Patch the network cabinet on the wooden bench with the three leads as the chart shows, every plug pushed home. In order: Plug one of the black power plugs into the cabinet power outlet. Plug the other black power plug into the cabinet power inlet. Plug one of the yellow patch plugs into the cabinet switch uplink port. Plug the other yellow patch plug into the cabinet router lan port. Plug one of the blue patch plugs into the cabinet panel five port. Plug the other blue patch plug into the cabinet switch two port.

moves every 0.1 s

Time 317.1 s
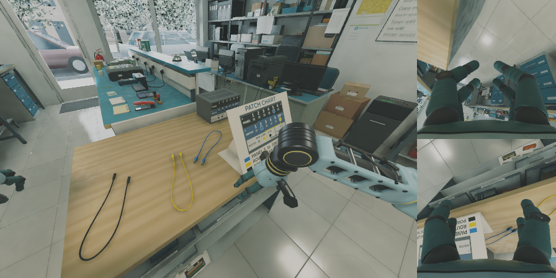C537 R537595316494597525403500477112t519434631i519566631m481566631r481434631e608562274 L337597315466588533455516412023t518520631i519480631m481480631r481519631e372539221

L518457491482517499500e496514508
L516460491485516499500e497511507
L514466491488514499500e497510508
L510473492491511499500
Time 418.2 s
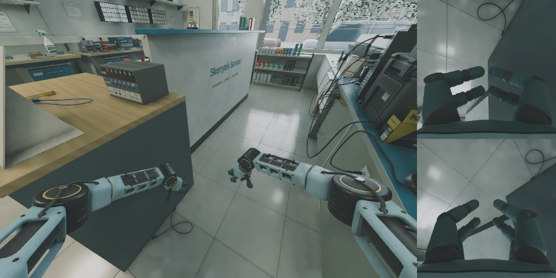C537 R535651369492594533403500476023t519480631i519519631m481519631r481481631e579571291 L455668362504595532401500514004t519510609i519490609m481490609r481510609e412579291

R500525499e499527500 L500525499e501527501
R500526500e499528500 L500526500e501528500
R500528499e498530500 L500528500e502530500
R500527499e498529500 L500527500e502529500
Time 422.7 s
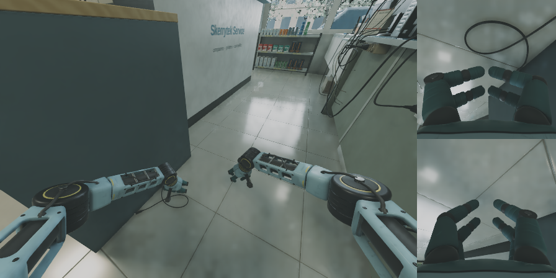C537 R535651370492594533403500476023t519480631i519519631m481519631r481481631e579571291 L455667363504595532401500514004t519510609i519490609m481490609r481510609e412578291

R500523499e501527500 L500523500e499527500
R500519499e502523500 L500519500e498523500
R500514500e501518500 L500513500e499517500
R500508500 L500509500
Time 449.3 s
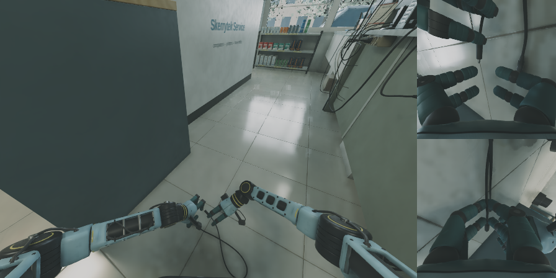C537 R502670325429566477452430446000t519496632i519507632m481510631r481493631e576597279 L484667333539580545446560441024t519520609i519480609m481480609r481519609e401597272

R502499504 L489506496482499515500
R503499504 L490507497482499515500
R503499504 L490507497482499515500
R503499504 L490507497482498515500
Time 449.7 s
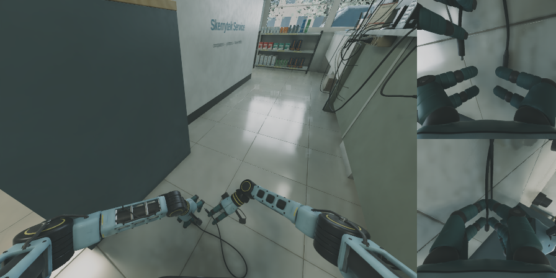C537 R503670326429566477452430446000t519496632i519507632m481510631r481493631e575597280 L480670332524593528438537430024t519520609i519480609m481480609r481519609e405595278

R503499505 L490507497482498515500
R503499505 L490507497483498515500
R503499505 L491506497483499514500
L492504498487499511500
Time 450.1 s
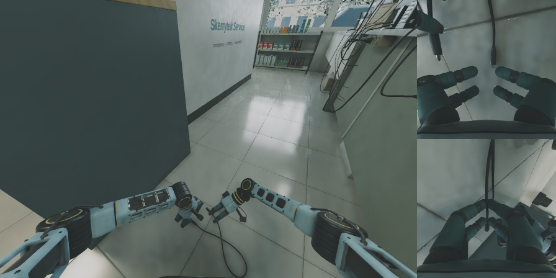C537 R504670327429566477452430446000t519496632i519507632m481510631r481493631e574596280 L476673330507599509436512424024t519520609i519480609m481480609r481519609e413594283

R501500502 L495502498490499508500
L497501499
hold
R500499500
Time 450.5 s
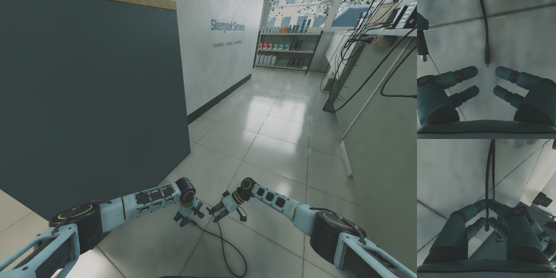C537 R504670328429566477452430446000t519496632i519507632m481510631r481493631e573596281 L474674330501600500436501423024t519520609i519480609m481480609r481519609e417593285

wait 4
L499500500
hold
hold
L500500500
hold
hold
L500504499
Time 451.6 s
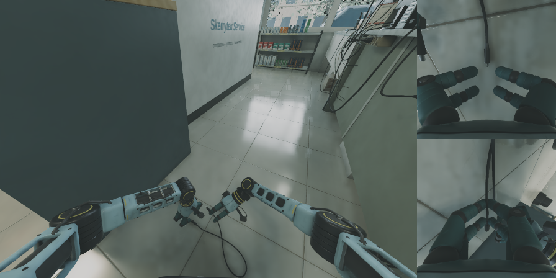C537 R504670328429566477452430446000t519496632i519507632m481510631r481493631e573596281 L474674330500600500436500423024t519520609i519480609m481480609r481519609e417593285

L500510499500499500500
L500517498500498500500
L501521498500498500500
L501520499
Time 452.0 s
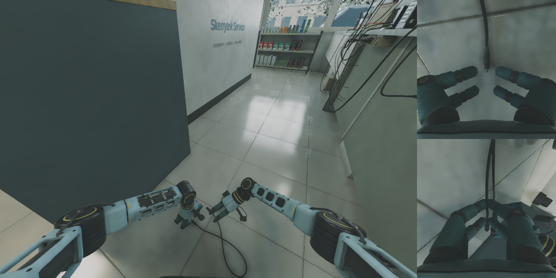C537 R504670328429566477452430446000t519496632i519507632m481510631r481493631e573596281 L474680329500600500437500422024t519520609i519480609m481480609r481519609e419595285

L500518499500499501500
L500513500
L500509500
L500505500
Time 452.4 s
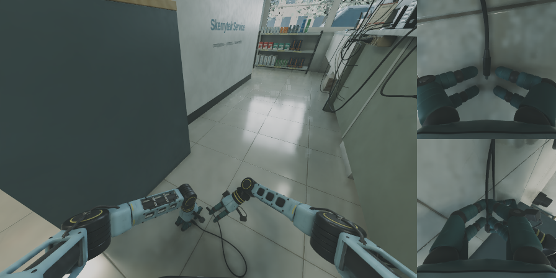C537 R504670328429567477452430446000t519496632i519507632m481510631r481493631e573596281 L474684329499600500438499422023t519520609i519480609m481481609r481519609e422597284

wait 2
Lt500499500
Lm500500501
Lt500499501i500500501
Lt500495500i500504500m500504500r500495500
Lm500505500
Lt500495500i500505500
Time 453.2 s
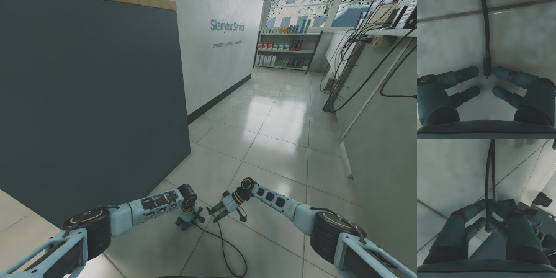C537 R504670328429566477452430446000t519496632i519507632m481510631r481493631e573596281 L474684330500600500438500422018t519516609i519483609m481483609r481517609e422597284

L500502499t500495500i500504500m500505500r500495500
Lt500496501i500504501m500504501
Lt500496501i500504501m500504501r500496501
Lt500496501i500504501m500504501r500496501
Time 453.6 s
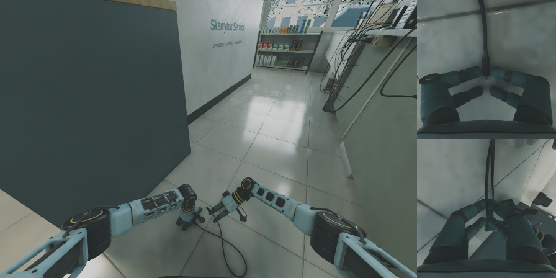C537 R504670328429566477452430446000t519496632i519507632m481510631r481493631e573596281 L474684330500600500438500422009t519512609i519487609m481488609r481512609e422597284

Li500505500m500505500r500495500
Lt500501500i500499500m500505500r500495500
Lm500505500r500495500
L500502499500500500500t500499499i500501499m500500499r500500499
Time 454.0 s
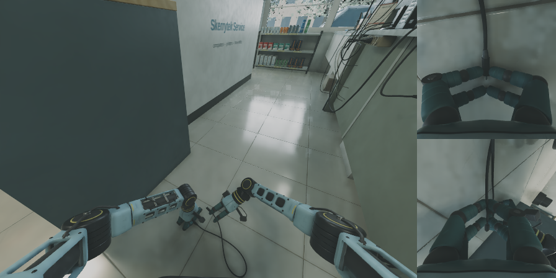C537 R504670328429566477452430446000t519496632i519507632m481510631r481493631e573596281 L474684330500600500438500422008t519511609i519487609m481493609r481507609e422597284

Lt500497499i500504498m500501498r500499498
Lt500495498i500507497m500504496r500496496
hold
hold
Lm500503498r500497498
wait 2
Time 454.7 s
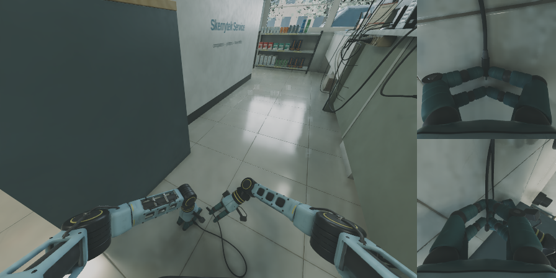C537 R504670328429566477452430446000t519496632i519507632m481510631r481493631e573596281 L474684329500600500438500422005t519510608i519488608m481494607r481506607e422597284

R500499500 Le501497502
R500496500e499494501 L500498500e501494502
R500491500e499490501 L500493500e501490501
R500486500e500485501 L500487500e501486500
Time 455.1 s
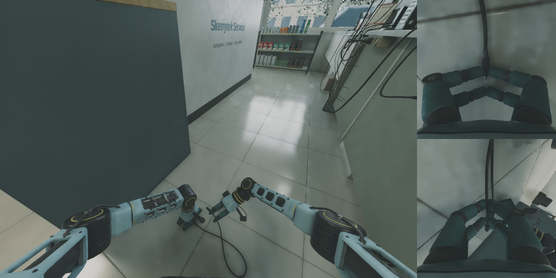C537 R504670328429566477452430446000t519496632i519507632m481510631r481493631e573597281 L474685329500600500438500422005t519510609i519489609m481494607r481506607e422597284

R500481500e499481500 L500480500e500481500
R500476500e500477500 L500476500e500477500
R500471499e502474500 L500471500e499474500
R500467499e504472500 L500467500e497472500
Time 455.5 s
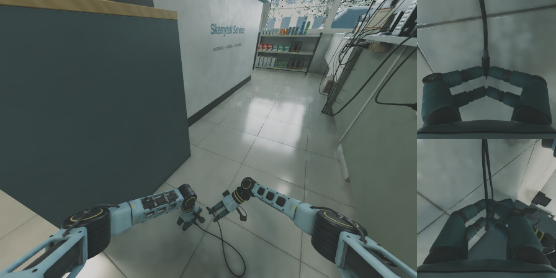C537 R504669328429566477452430446000t519496632i519507632m481510631r481493631e574597281 L474684329500600500438500422005t519510609i519489609m481494607r481506607e422598284

R501469499e502473500 L500469500e498473500
R501472500e500474500 L500472500e500473500
R500474500e498474500 L500474500e501474500
R500474500e498474500 L500473500e501474500
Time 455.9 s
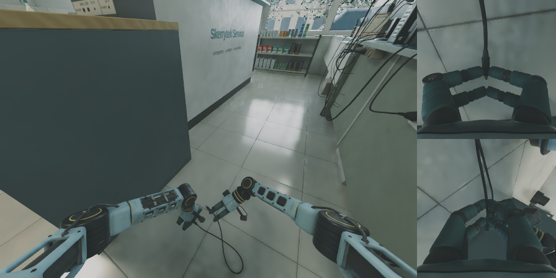C537 R504668328429566477452430446000t519496632i519507632m481510631r481493631e575597281 L474683329500600500438500422005t519510609i519489609m481494607r481506607e421597284

R500472500e499474500 L500472500e500474500
R500473499e499474500 L500473500e500474500
R500472499e500474500 L500473500e500474500
R500473499e499474500 L500474499e500474500
